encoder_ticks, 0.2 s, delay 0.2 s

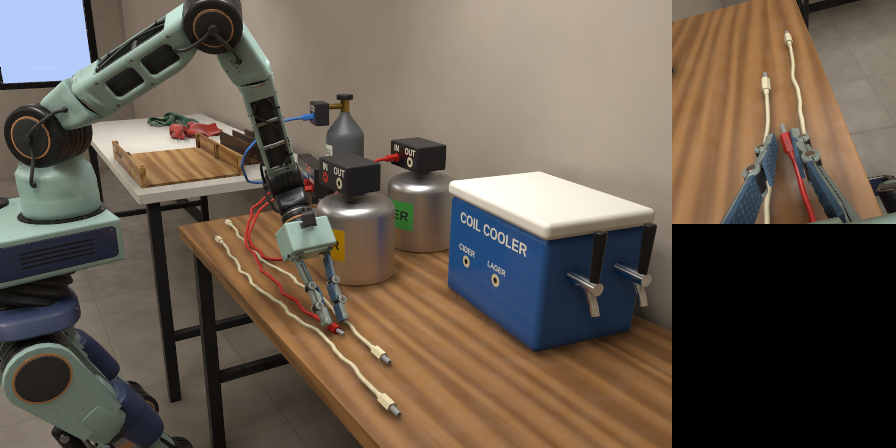R joints 47 54 30 117 81 -59 155, 394 -328 34, -7 -63 -78, -100 10 1, 22. Torso joints 355. Base. Camera -205 -1123 542, 58 75 -32, 79 -61 -1
2586,2664,2384,3378,2971,1381,3806,22,355,0,0,2048

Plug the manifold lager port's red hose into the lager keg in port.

2582,2677,2379,3369,2961,1384,3813,21,355,0,0,2048
